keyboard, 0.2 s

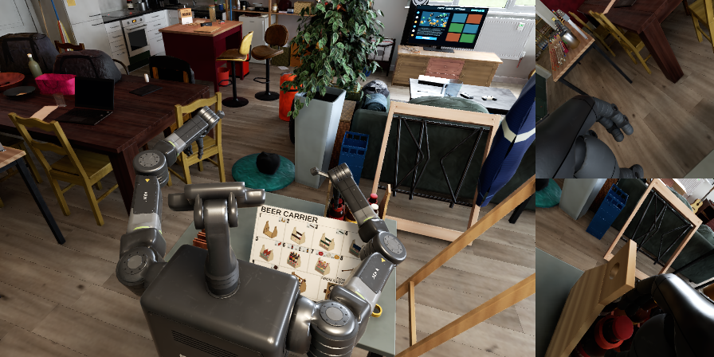R 297 811 970, 1 100 -1, 50 0 87, 51, tips 15 14 125, 24 79 125, 6 80 126, -10 40 63, -22 40 57. L -300 690 1125, 0 100 0, 86 1 -51, 37, tips 15 -21 125, 24 -73 125, 6 -72 125, -10 -40 66, -21 -39 59. Base. Camera 993, 1 59 81, 100 -1 0

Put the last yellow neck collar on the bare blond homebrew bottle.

R> d15 r26 s20 q1 ring 0 0 2 little 0 0 1
